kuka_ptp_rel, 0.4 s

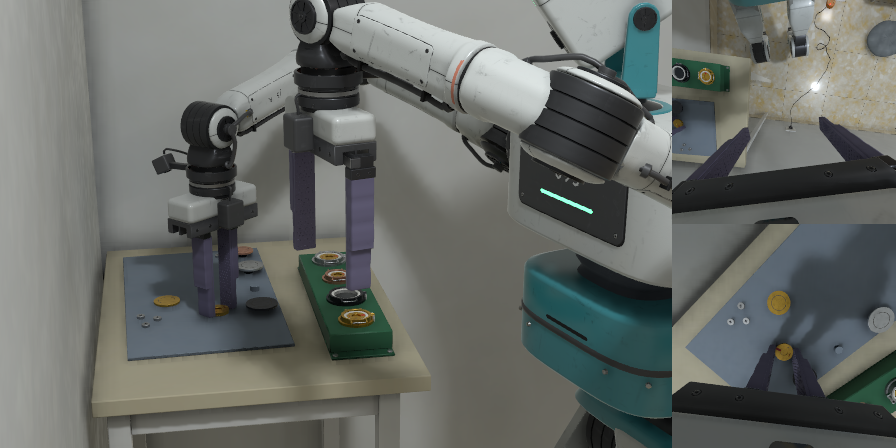R joints -50 116 41 99 -75 77 90, 442 -404 819, 0 0 -100, -90 -43 0, 32. L joints 117 6 -88 73 -65 102 -109, 440 -16 1013, 0 0 -100, 0 100 0, 128. Torso joints 234. Base. Camera 902 1015 1414, -39 -87 -31, -91 42 -1

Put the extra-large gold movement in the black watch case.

R: PTP_REL {A1 3.47, A2 -0.38, A3 0.62, A4 0.80, A5 1.27, A6 3.69, A7 -4.58}
R: GRIP(28.6)
